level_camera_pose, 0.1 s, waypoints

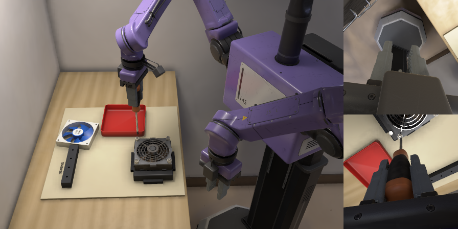R -98 701 918, 0 100 0, -33 0 -94, 30. L 133 765 620, 0 100 0, -68 0 74, 27. Camera 948, 1 64 77, 100 -2 0
R475675479500600500467500406030 L533691405500600500432500574027

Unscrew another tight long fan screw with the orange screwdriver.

R475675480500600500428500430021 L533691405500600500432500573027
